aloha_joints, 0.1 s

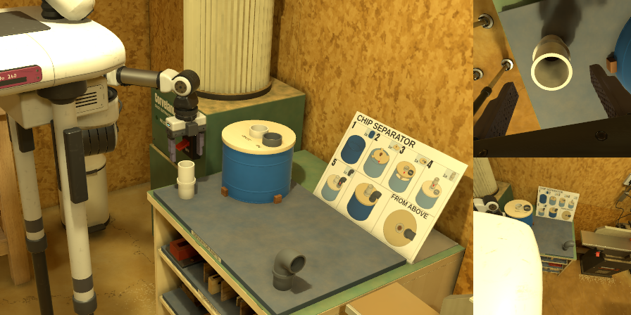R joints -79 95 82 137 81 92 37, 559 55 162, 1 0 -100, 99 -10 1, 80. Torso joints 632. Base. Camera -351 -1278 963, 57 69 -45, 78 -62 4
[-1.381, 1.659, 1.429, 2.398, 1.411, 1.597, 0.649, 0.72, 0.632, 0.000, 0.000, 0.000]

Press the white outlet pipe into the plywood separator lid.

[-1.379, 1.659, 1.431, 2.399, 1.413, 1.597, 0.648, 0.72, 0.632, 0.000, 0.000, 0.000]
